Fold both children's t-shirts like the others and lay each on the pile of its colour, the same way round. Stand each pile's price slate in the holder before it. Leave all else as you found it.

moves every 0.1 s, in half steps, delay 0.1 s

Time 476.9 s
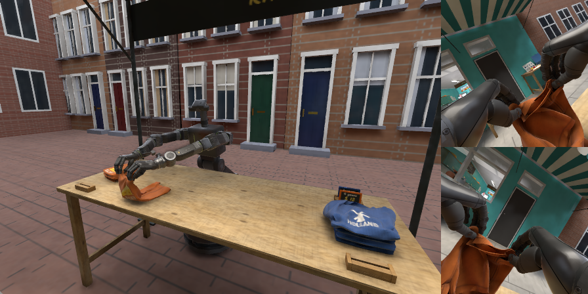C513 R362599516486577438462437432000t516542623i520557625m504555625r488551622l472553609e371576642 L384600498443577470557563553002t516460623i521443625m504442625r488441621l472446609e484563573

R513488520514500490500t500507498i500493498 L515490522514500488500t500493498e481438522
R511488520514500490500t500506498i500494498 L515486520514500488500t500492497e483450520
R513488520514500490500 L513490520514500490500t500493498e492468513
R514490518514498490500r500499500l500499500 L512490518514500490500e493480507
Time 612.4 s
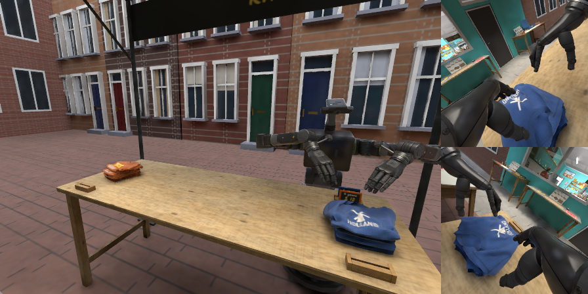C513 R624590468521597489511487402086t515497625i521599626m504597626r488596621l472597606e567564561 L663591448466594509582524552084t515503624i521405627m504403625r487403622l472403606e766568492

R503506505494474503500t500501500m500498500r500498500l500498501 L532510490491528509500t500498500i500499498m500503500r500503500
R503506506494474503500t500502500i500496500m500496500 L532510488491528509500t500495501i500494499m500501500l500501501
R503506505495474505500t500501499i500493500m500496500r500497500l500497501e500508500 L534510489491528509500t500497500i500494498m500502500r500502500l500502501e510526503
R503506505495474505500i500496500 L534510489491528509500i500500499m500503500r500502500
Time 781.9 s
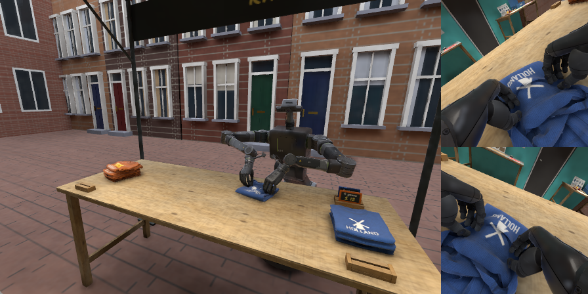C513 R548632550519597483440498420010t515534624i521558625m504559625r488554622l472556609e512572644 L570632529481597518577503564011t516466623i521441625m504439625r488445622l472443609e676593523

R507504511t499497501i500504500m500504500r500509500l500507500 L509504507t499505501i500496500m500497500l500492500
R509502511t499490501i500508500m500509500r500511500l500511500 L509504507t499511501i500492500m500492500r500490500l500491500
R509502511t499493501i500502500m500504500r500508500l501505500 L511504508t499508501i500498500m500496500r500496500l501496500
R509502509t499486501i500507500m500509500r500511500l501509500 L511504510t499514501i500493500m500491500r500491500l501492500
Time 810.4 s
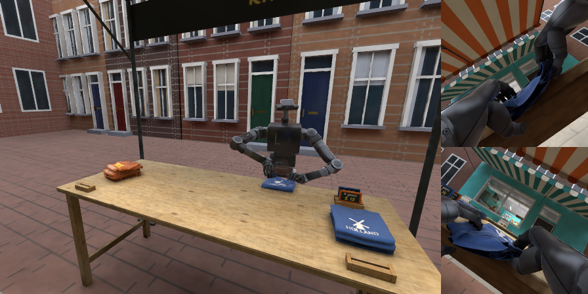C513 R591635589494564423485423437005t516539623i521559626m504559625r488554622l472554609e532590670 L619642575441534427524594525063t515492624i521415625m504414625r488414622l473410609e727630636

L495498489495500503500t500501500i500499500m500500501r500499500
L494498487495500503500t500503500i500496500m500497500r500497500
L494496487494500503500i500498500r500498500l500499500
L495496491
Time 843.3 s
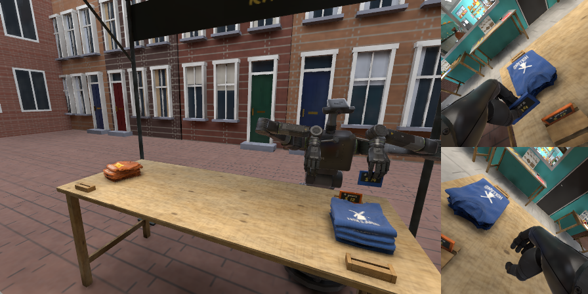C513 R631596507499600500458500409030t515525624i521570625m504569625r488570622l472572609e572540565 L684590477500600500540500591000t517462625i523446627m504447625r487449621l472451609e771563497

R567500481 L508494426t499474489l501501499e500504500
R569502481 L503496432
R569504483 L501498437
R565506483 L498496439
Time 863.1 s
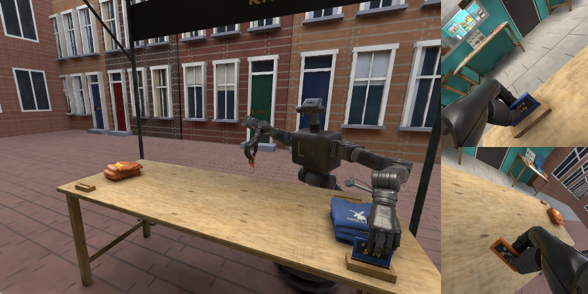C513 R550593568500600500407500463000t515537624i521554625m503551625r488549621l473550609e557543655 L622616389495600497554505584001t514462625i520446626m504447625r487450621l473449608e696576464

L500502502
L499502504
hold
L502500502
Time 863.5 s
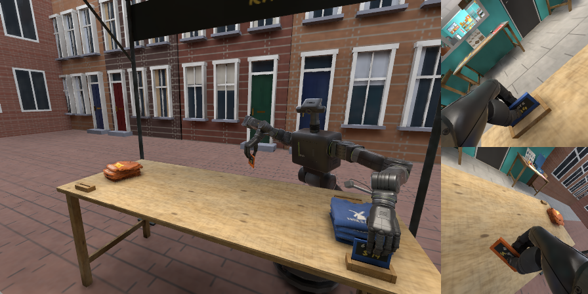C513 R550593568500600500407500463000t515537624i521554625m503551625r488549621l473550609e557543655 L622617389495600497554505584001t514462625i520446626m504447625r487450621l473449608e696576464

L502502502
L502502502
L500502502
L500502502
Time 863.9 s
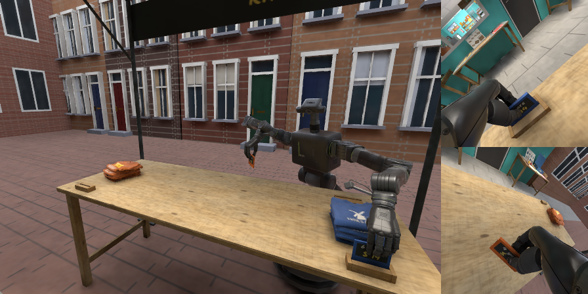C513 R550593568500600500407500463000t515537624i521554625m503551625r488549621l473550609e557543655 L622619389495600497554505584001t514462625i520446626m504447625r487450621l473449608e696577464

L499504504
L501504504
L502504502r500502499
L502504502m501502500
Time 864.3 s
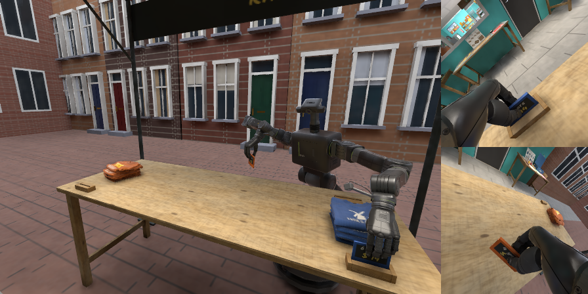C513 R550593568500600500407500463000t515537624i521554625m503551625r488549621l473550609e557543655 L622620389495600497554505584001t514462625i520446626m504447625r487450621l473449608e696577464

L500504502
L501504504
L501504504
L502502502
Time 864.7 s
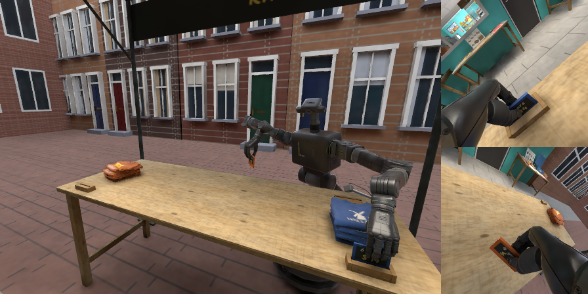C513 R550593568500600500407500463000t515537624i521554625m503551625r488549621l473550609e557543655 L622622390495600497554505584001t514462625i520446627m505447626r487449621l473449608e696578464

L500500502
L500500502
Rt500522491m502490494r500497498 L499500504
L502500502
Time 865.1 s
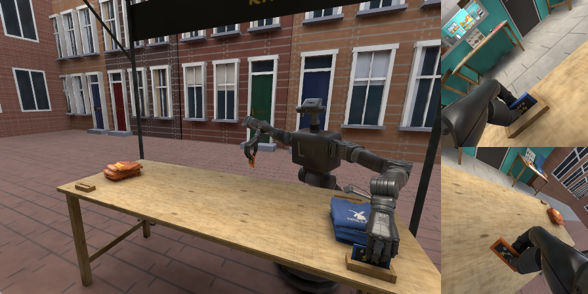C513 R550593568500600500407500463000t515537624i521554625m504551625r488549621l473550609e557543655 L622622389495600497554505584001t514462625i520446627m505447626r487449621l473449608e696578464

L502500502e498496500
Rm499489493r501499500 Le498494500
hold
hold
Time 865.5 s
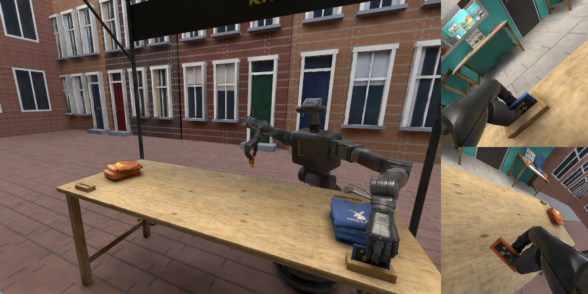C513 R550593568500600500407500463000t516537625i521554625m507551624r488548620l473550609e557543655 L622622389495600496554506584001t514462625i520446627m505447626r487449621l473449608e696577464

Lt502481493i500515494r501501500
Lt501494498i500505498m500501499r500501500
Ri499490496m498488493r500498499 Lt500501500i499500500m500499500r500499500
Lt500501500i499499500m500498500l500498500
Lt500502500i499498500m500498500r500498500l500497500
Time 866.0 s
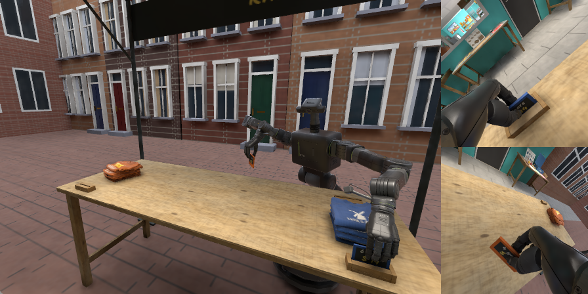C513 R550593568500600500407500463000t516537625i521554625m507551624r488547620l473550609e557543655 L622623389495600497554505584004t514464625i520445627m505446626r487448621l473449608e696577464

Lt500502500i500498500m500497500r500497500l500496500
Lt500505499i500491500m500494500r500492500l499494500
Lt500510499i500488498m500490500r501491499l499490501
Lt500514499i501481498m500486500r501488500l499486501
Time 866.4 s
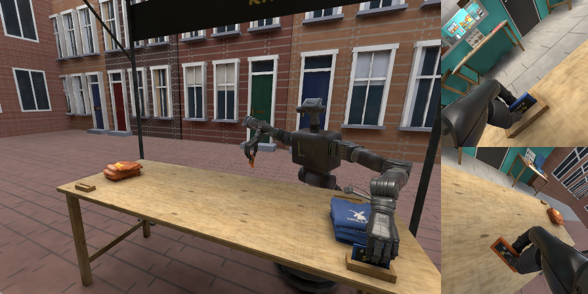C513 R550593568500600500407500463000t516537625i521554625m506551624r488547620l473550609e557543655 L622623389495600497554505584015t514470624i520440626m505439625r487441621l472442609e696577464

Lt500510500i501486499m499488500r501489500l500484501
Li501492500r500489501l500490500
Lt501501500i501499500l501493500
hold
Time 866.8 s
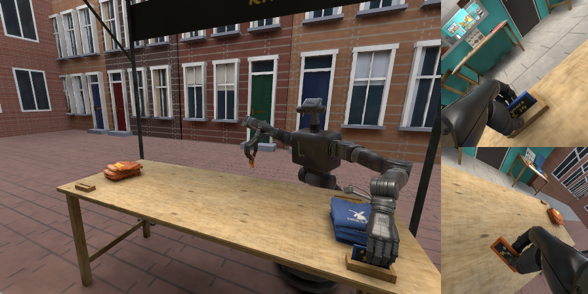C513 R550593568500600500407500463000t516537625i521554625m506551624r488547620l473550609e557543655 L622623389495600497554505584037t515479624i521427625m504428625r488428622l472426609e696577464

Li500501500
hold
L499492504
L499486504
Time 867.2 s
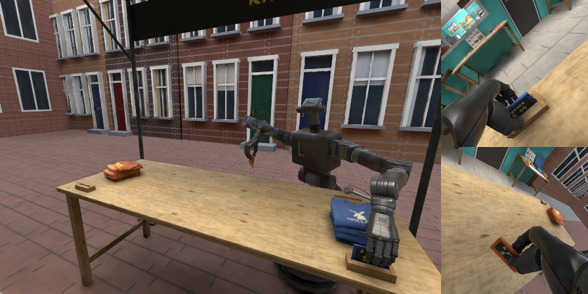C513 R550593568500600500407500463000t516537625i521554625m506551624r488547620l473550609e557543655 L622623389495600497554505584037t515479624i521428625m504427625r487427622l473425610e696577464

Ri500489496m499489494 L502480502
L502476502
L502472502
Rt498524490i498492496m497487492 L500468502
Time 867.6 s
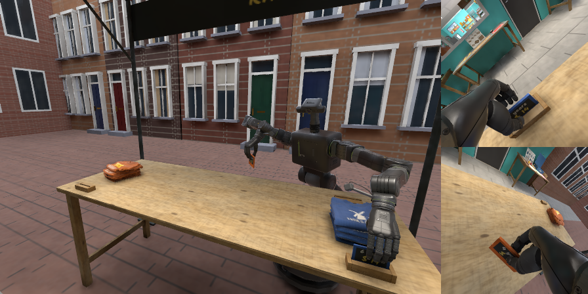C513 R550593568500600500407500463000t517537625i522553625m509551624r488547620l473550609e557543655 L622619389495600497554505584037t515479624i521428625m504427625r487427622l473425610e696576464

L499466504
Ri498491496m498489493 L501460504
Rt498523490i499489496m501494497 L505452509
Ri500488495m502496498 L508446513
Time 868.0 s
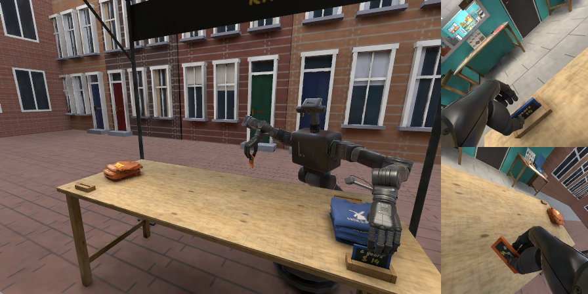C513 R550593568500600500407500463000t516537624i521555625m502550624r488547620l473550609e557543655 L622611390495600497554505584037t515479624i521428625m504427625r487427622l473425610e696574464

L507444519
Rm501493496 L504444527500502498500
Ri499490496m501492496 L497446548502508498500
L492448570503512496500
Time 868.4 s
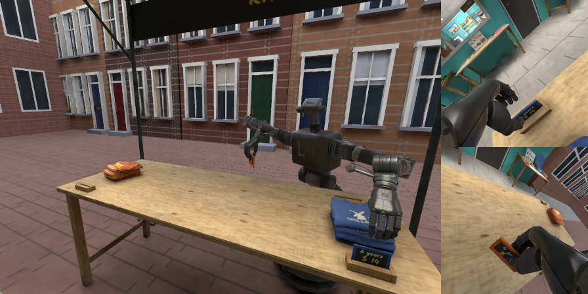C513 R550593568500600500407500463000t516537624i522554625m504551624r488548621l473550609e557543655 L622599397496600497557504582037t515479624i521428625m504427625r487427622l473425610e699571464

L488450589503514496500
L486452603503514496500e524486503
L482458613505514495500e522486505
L484468613505512495500
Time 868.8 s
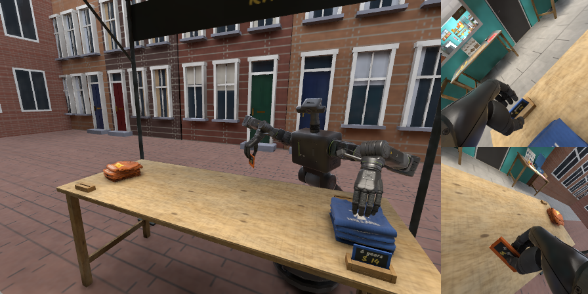C513 R550593568500600500407500463000t516538624i522554625m504551624r488548621l473550609e557544655 L619591418499600499564501576037t515479624i521428625m504427625r487427622l473425610e704569465

L483478611503512496500
L485484605502512498500
L486486601502514500500
L484488601502514500500
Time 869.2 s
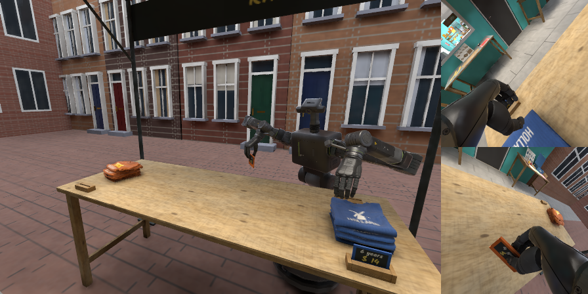C513 R550593568500600500407500463000t516538624i522554625m504551624r488548621l473550609e557543655 L617588436500600500570500571037t515479624i521428625m504427625r487427622l473425610e706569466

L484490599502512500500
L484490597502512500500
L485490595500512500500e488488498
L485492591500510500500
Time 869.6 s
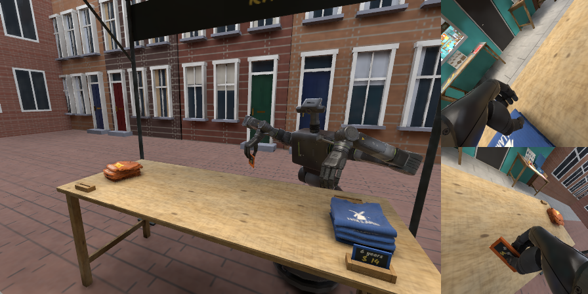C513 R550593568500600500407500463000t516538624i522554625m504551624r488548621l473550609e557543655 L613587456499600500576501565037t515479624i521428625m504427625r487427622l473425610e705568466

L486494587500510500500
L486494583502510498500
L487496577502508498500
L488496571500508500500
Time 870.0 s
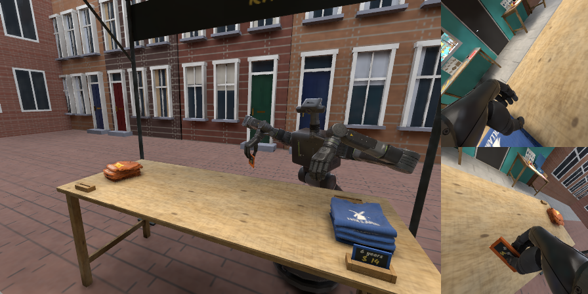C513 R550593568500600500407500463000t516538624i522554625m504551624r488548621l473550609e557543655 L610586472500600500580500560037t515479624i521428625m504427625r487427622l473425610e701566465

L491496565500508500500
L492496555500506500500
L495498534
L500498514
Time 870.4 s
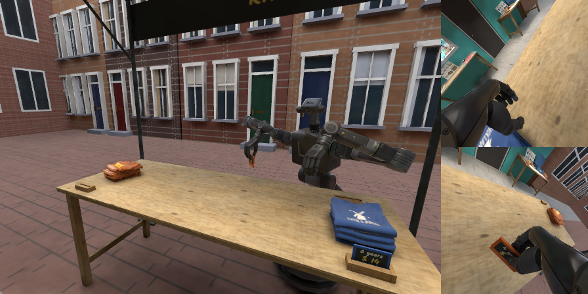C513 R550593568500600500407500463000t516538624i522554625m504551624r488548621l473550609e557543655 L609586483500600500582500557037t515479624i521428625m504427625r487427622l473425610e696565465

hold
hold
hold
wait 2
B500498501
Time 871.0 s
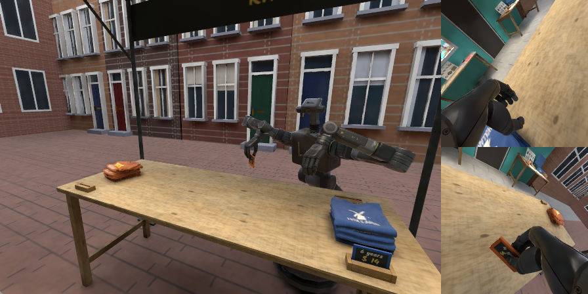C513 R550593568500600500407500463000t516538624i522554625m504551624r488548621l473550609e557543655 L609586483500600500582500557037t515479624i521428625m504427625r487427622l473425610e696565465

B500494503
B500490506
Rt498522491r501497498 B500486509
B500481511
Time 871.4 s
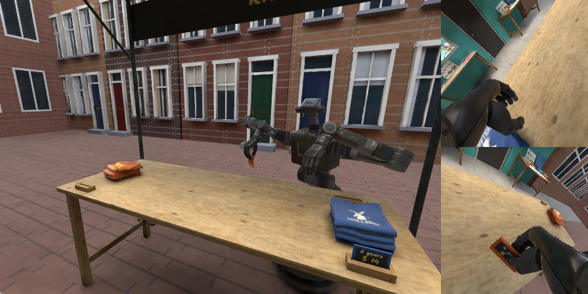C513 R548593569500600500408500461000t516537624i522554625m504551624r488548620l473550609e554543657 L609586485500600500581500559037t515479624i521428625m504427625r487427622l473425610e696565468

B499477513
B499474515
B500469518
B500465521
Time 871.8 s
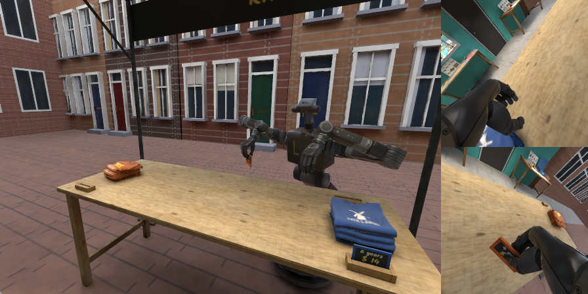C513 R545593573500600500410500457000t516537624i522554625m504551624r488548620l473550609e546543661 L609586492500600500579500562037t515479624i521428625m504427625r487427622l473425610e696565479

L497498504 B500462523
B500459524
B500455526
B500450529
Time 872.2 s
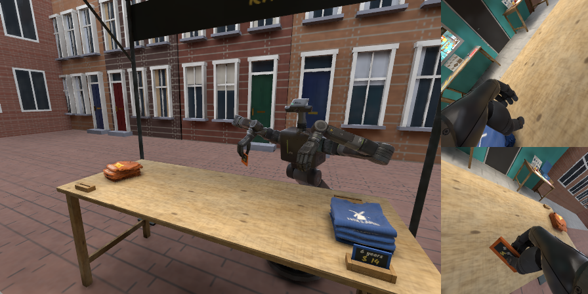C513 R537593579500600500413500450000t516537624i522554625m504551624r488548620l473550609e533543666 L607586503500600500573500568037t515479624i521428625m504427625r487427622l473425610e696565495

B500447532
B501445533
B501442534
B501439536
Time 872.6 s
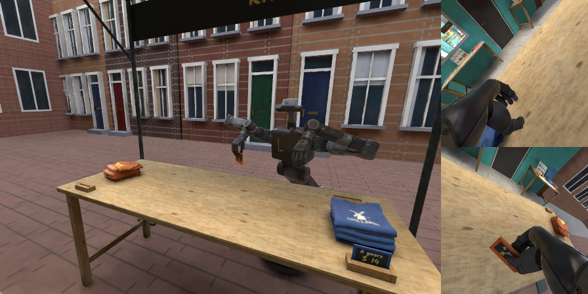C513 R527593586500600500419500442000t516537624i522554625m504551624r488548620l473550609e515543672 L604586518500600500566500575037t515479624i521428625m504427625r487427622l473425610e693565518

B501436538
B501434539
B500431540
B501430541
